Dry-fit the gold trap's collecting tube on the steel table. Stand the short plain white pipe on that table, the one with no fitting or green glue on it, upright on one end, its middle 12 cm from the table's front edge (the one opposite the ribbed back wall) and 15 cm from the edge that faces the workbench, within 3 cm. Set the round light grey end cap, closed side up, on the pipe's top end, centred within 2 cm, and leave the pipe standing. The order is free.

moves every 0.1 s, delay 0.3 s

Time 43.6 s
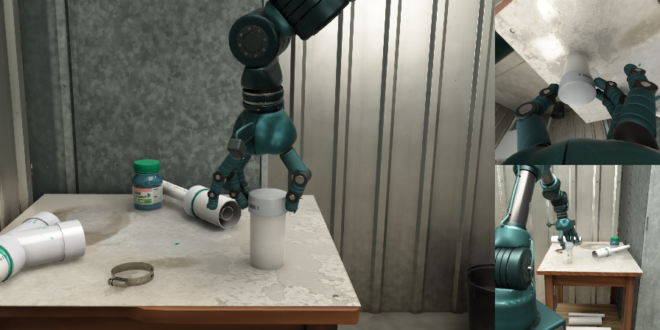C513 R510562472506598517408499540057t500460644i535578645m512535647r488536646l465584643

R501479500501500504500t500489500i500514492m500511500r500510500l500507496
R505468500501500506500t500488500i500514492m500512500r500511500l500511492
R509463498501500506500t500488500i500513491m500511500r500511500l500507495
R516462496500500506500t500492500i500511492l500508494
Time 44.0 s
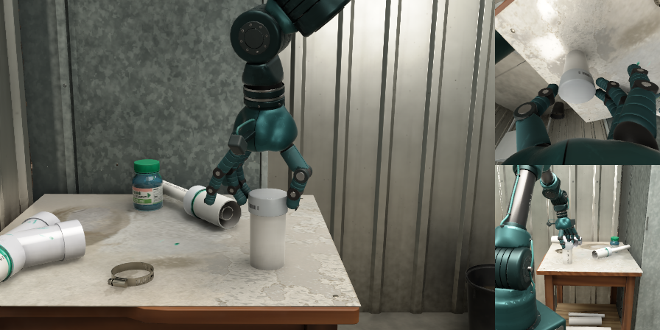C513 R510559472504599517408497540064t500457644i535584642m512540647r488540647l465588641

R521465495500499505500l500507494
R519473496500499503500
R514482497500500502500i500503497
R507491498l500504496
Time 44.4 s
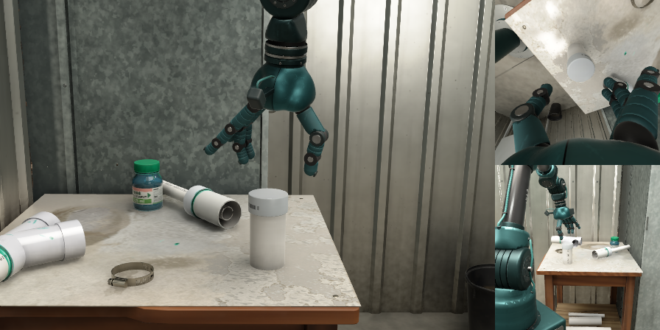C513 R515544471495598518409488539087t500447645i535599633m512552647r488552647l465597634

hold
Ri500503497
hold
hold
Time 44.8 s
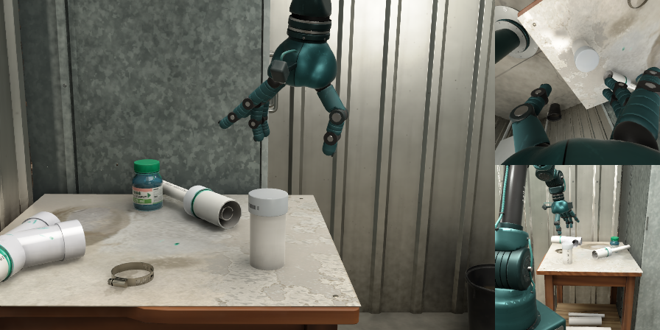C513 R519537469492598518409485539089t500445645i535600631m512553647r488552647l465599632

hold
hold
hold
hold
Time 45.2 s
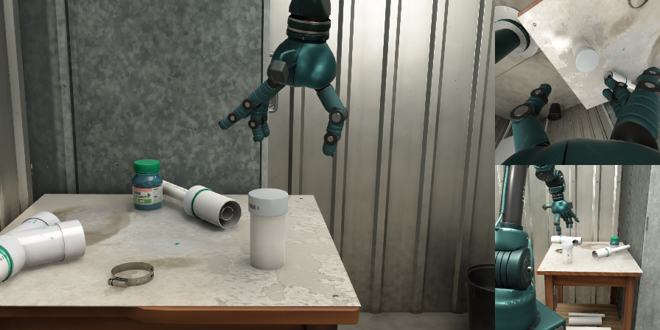C513 R519537469492598518409486539089t500445645i535600631m512553647r488552647l465599632

hold
hold
hold
hold
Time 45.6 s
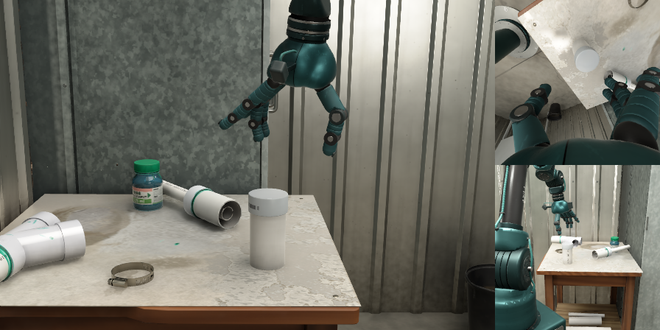C513 R519537469492598518409486539089t500445645i535600631m512553647r488552647l465599632

done
